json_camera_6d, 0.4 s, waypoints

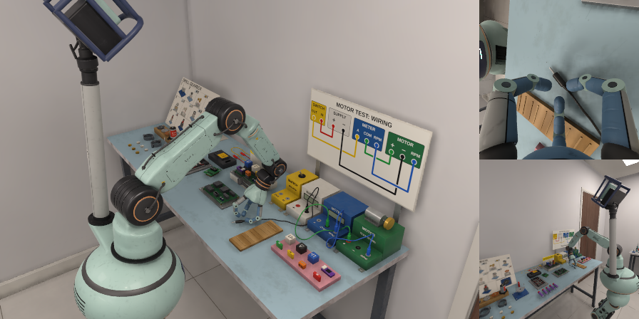R 10 231 1609, -48 84 25, 80 31 51, 27, tips 0 -21 133, 18 11 133, -18 11 133. Base. Camera 998, -2 -88 -48
{"arm": {"position": [0.010, 0.231, 1.609], "rotation": [-0.350, -0.444, 0.825, 0.803, 0.312, 0.508], "gripper": 0.027, "thumb": [0.000, -0.021, 0.133], "index": [0.018, 0.011, 0.133], "middle": [-0.018, 0.011, 0.133]}, "base": [0.000, 0.000, 0.000]}

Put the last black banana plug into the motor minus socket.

{"arm": {"position": [0.006, 0.245, 1.615], "rotation": [-0.345, -0.445, 0.826, 0.803, 0.315, 0.506], "gripper": 0.026, "thumb": [0.000, -0.021, 0.133], "index": [0.018, 0.010, 0.133], "middle": [-0.019, 0.011, 0.132]}, "base": [0.000, 0.000, 0.000]}
